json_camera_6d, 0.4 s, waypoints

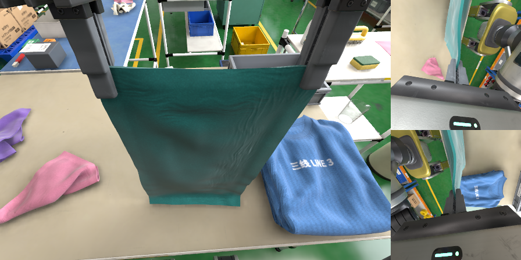R 127 -60 198, 1 76 65, -6 -65 76, 3. L -95 -49 190, 1 76 65, 5 65 -76, 3. Base. Head -3 53. Camera 517, 0 -61 -79
{"right": {"position": [0.127, -0.060, 0.198], "rotation": [-0.998, 0.047, -0.033, -0.055, -0.651, 0.757], "gripper": 0.003}, "left": {"position": [-0.095, -0.049, 0.190], "rotation": [0.999, -0.038, 0.034, 0.051, 0.653, -0.756], "gripper": 0.003}, "base": [0.000, 0.000, 0.000], "head": [-0.051, 0.918]}

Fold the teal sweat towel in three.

{"right": {"position": [0.127, -0.066, 0.240], "rotation": [-0.998, 0.045, -0.035, -0.055, -0.641, 0.766], "gripper": 0.000}, "left": {"position": [-0.095, -0.055, 0.232], "rotation": [0.999, -0.039, 0.034, 0.051, 0.642, -0.765], "gripper": 0.001}, "base": [0.000, 0.000, 0.000], "head": [-0.043, 0.902]}
